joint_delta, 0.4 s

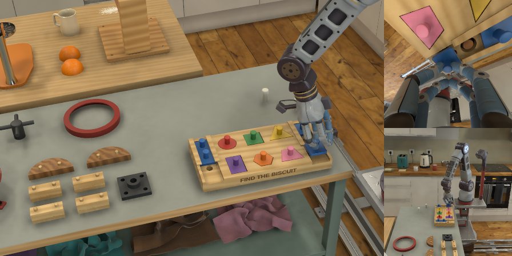R joints 45 10 139 -6 50 82, 460 -195 74, -29 18 -94, -54 -84 1, 9, tips 18 -13 146, 18 12 146, -18 7 143, -18 -4 144. Torso joints 383. Base. Camera 1068 931 1126, -17 -76 -62, -97 26 -5

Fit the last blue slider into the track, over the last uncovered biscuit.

R501512504498484502491t500512495i500481492m500489495r500511494
